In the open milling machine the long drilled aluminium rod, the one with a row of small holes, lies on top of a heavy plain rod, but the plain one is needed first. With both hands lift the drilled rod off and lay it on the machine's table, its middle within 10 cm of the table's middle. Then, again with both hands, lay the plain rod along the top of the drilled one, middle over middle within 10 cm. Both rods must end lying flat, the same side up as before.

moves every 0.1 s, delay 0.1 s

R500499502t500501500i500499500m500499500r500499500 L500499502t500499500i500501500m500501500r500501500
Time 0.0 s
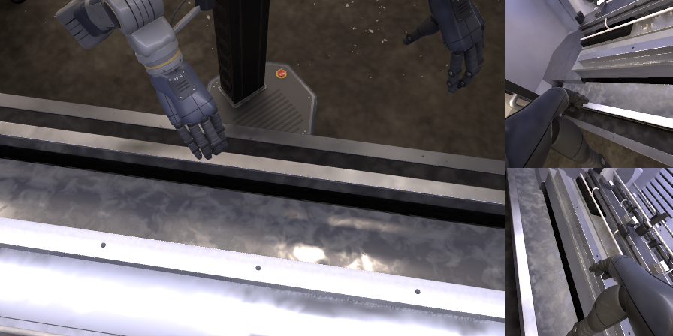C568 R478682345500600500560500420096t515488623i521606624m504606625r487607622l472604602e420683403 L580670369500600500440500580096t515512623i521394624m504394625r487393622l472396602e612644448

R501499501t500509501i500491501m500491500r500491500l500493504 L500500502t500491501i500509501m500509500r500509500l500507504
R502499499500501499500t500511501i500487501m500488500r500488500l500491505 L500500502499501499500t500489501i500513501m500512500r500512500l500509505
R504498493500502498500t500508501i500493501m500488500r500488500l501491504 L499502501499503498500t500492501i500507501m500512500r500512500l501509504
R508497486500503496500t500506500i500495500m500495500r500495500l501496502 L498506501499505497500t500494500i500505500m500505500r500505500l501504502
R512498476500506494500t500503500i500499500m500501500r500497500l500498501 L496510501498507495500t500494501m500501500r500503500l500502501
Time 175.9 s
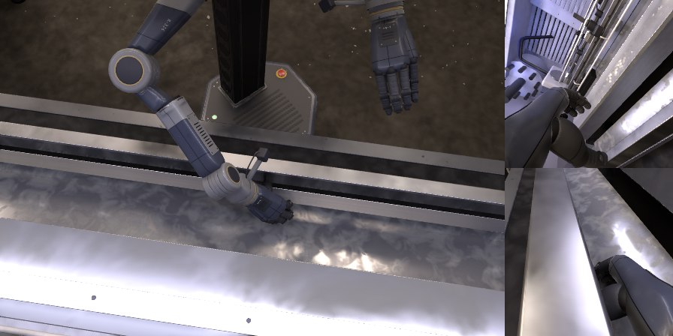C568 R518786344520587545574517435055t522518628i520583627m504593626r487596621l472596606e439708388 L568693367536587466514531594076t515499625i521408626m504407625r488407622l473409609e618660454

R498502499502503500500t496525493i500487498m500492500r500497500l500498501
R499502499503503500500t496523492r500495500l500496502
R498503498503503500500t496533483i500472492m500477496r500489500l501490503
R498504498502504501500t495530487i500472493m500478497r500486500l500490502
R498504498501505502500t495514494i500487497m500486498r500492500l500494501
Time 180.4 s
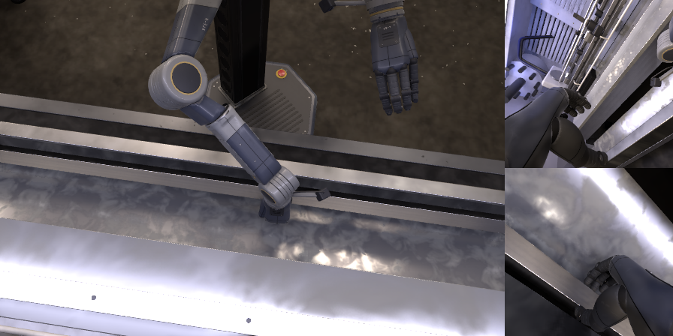C568 R522788342508577564492564424036t516521624i521574625m504570624r486577622l472577609e466688369 L568693367536587466514531594076t515499625i521408626m504407625r488407622l473409609e619660454

R500506508503502501500t503494500m498514502r500504501
Rt502493501m498515502
Rr500503500
Rm498516503r500502500
Rt502493500m498517502r501501500
Rr501501500l500499500
R500505507504500499500t501493500m498517502r501500500
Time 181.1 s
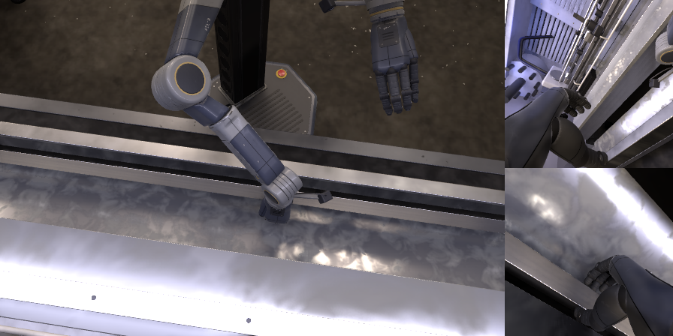C568 R522788342508576564489565425037t516521624i521574625m504571625r487577622l472577609e467688368 L568693367536587466514531594076t515499625i521408626m504407625r488407622l473409609e619660454

R500505505505501499500m498518503
R499504504506501499500m498518503r501499500
R499504504506500499500t499497500m499510502r500496500l500498500
Rt499506499i500497499m500502500r500491499l500494500
R499506506503500499500t499513498i500494499m500498499
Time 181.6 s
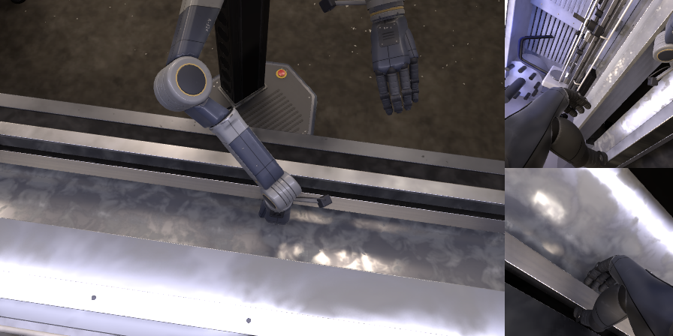C568 R522787342510572568490569428038t517519624i521574625m504571625r488575622l473575609e468690369 L568693367536587466514531594076t515499625i521408626m504407625r488407622l473409609e619660454

R499506507t500519496i500491498m500497499
R500505508t500513497i500495499m500499500
R500506508503500500500t500507499i500499500m500502501r500499500
R500506509t499504500i500501501
R500507509t499502500m500503501
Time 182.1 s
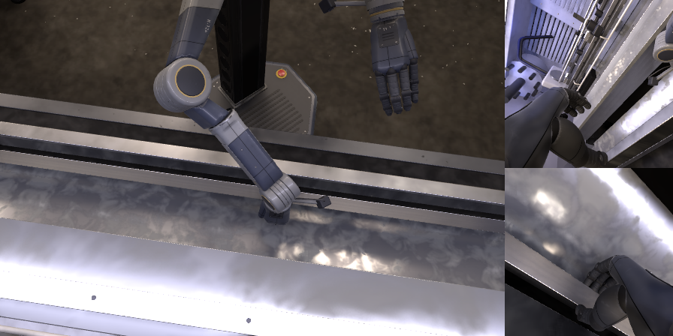C568 R522788342510572569490569429031t516523624i521570625m504569624r487570622l473570609e467690369 L568693367536587466514531594076t515499625i521408626m504407625r488407622l473409609e618660454

R500508510504500500500t499501500i500501501
Rt499501500i500501500
Rt499501500i500502500m500504501
hold
Rt500501500
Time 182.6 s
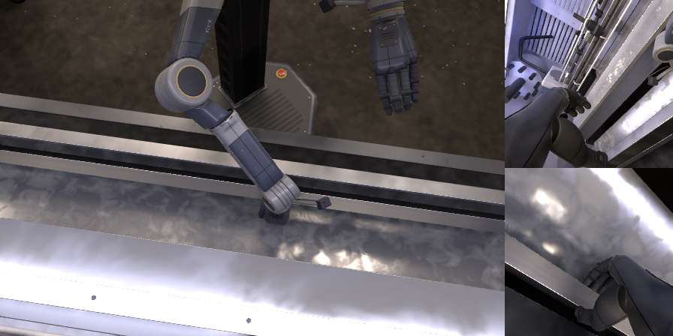C568 R522788342510572569489570429034t515521625i521573625m504568624r487569622l473570609e468690369 L568693367536587466514531594076t515499625i521408626m504407625r488407622l473409609e619660454

hold
Rt500501500
R501506510m500504501
R500504507t500501500m500502500
R500503504503500499500t500499500i500501500m500501500r500501500l500501500
R500502503500500499500t500498500i500503500m500503500r500503500l500503500
R500501503497500500500t500497500i500504500m500505501r500504500l500504500
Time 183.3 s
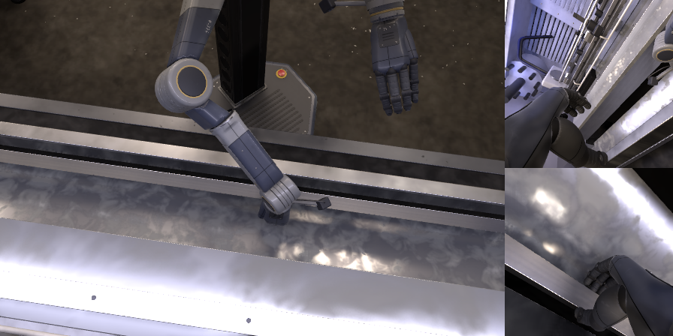C568 R522788342510572568489569429037t515519625i521574625m504567623r487570622l473571609e467690369 L568693367536587466514531594076t515499625i521408626m504407625r488407622l473409609e618660454

R500501502495500501500t500496500i500505500m500507501r500505500l500505500e500493499
R499500501494500501500i500502500m500508501
R499499501496500500500t500497500i500502500m500509501
R500500501i500502500m500510501
Rt500496499i500502500m500511501
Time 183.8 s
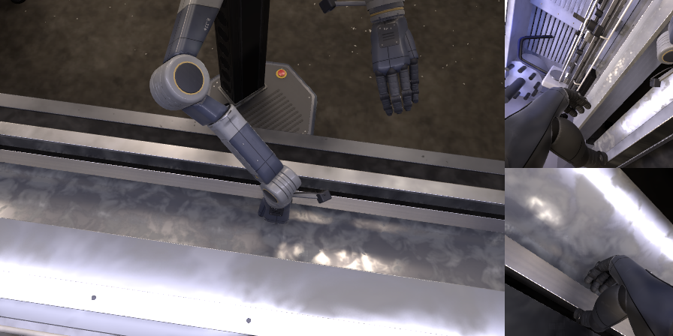C568 R522788342509577563488564424040t516518625i521577625m505569622r487575622l473576609e466687369 L568693367536587466514531594076t515499625i521408626m504407625r488407622l473409609e618660454

Ri500503500m500512502
Rt499495499m500513502
Rt499494500m500514503
Rt499493500m500515503
R500501502t499492500i500504500m499516503
R500502503501499500500t499492500m499517503
R500503504502499500500t499491500i500504501m499518503
R500504505502500499500m499519503
R501506506502500499500t499490500i500504501m500520503
